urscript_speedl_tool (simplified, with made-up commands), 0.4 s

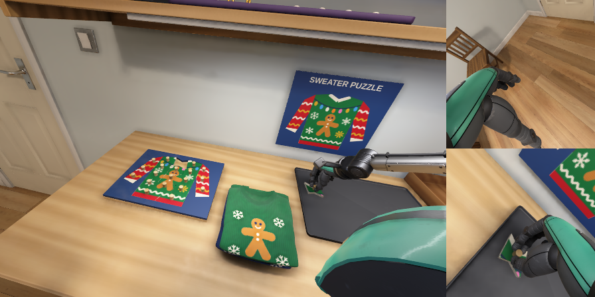R 381 467 488, 0 100 0, 3 0 100, 8, tips 15 35 124, 24 58 125, 7 59 125, -10 41 66, -21 39 59. L -563 329 -186, 0 100 1, 85 0 -53, 96, tips 15 12 123, 21 -106 124, 4 -106 125, -13 -107 122, -28 -104 102. Base. Head -34 27. Camera 495, 5 56 83, 100 -8 0

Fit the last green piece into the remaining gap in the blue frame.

right: speedl(in_tool([0.000, 0.000, -0.007, 0.00, 0.00, 0.00]), a=5)
right: rq_move(255)
right: set_thumb([0.000, 0.002, -0.004])
right: set_index([-0.002, 0.003, -0.002])
right: set_middle([0.000, -0.001, -0.004])
right: set_ring([0.000, 0.000, -0.008])
right: set_little([0.000, 0.000, -0.005])
left: speedl(in_tool([0.000, 0.000, 0.000, 0.00, 0.00, 0.00]), a=5)
left: rq_move(0)
left: set_thumb([0.000, 0.000, 0.000])
left: set_index([0.000, 0.000, 0.000])
left: set_middle([0.000, 0.000, 0.000])
left: set_ring([0.000, 0.000, 0.000])
left: set_little([0.000, 0.000, 0.000])
set_base([0.000, 0.000, 0.000])
set_head([0.00, 0.00])
